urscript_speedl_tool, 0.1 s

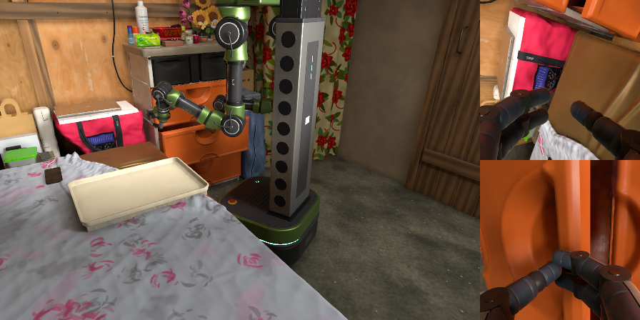R -197 664 1952, -48 57 67, -33 -82 47, 0, tips 0 -7 143, 12 1 146, -12 1 144. L -436 501 1582, -55 51 66, 45 85 -28, 20, tips 0 19 146, 12 -18 146, -12 -18 146. Base. Camera 1192, 0 41 91, 100 0 0

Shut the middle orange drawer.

speedl(in_tool([-0.004, 0.040, 0.063, -0.04, 0.01, 0.00]), a=5) # right
rq_move(255) # right
set_thumb([0.000, 0.000, 0.000]) # right
set_index([0.000, 0.000, 0.000]) # right
set_middle([0.000, 0.000, 0.000]) # right
speedl(in_tool([0.000, 0.000, 0.000, 0.00, 0.00, 0.00]), a=5) # left
rq_move(215) # left
set_thumb([0.000, 0.000, 0.000]) # left
set_index([0.000, 0.000, 0.000]) # left
set_middle([0.000, 0.000, 0.000]) # left
set_base([0.000, 0.000, 0.00])
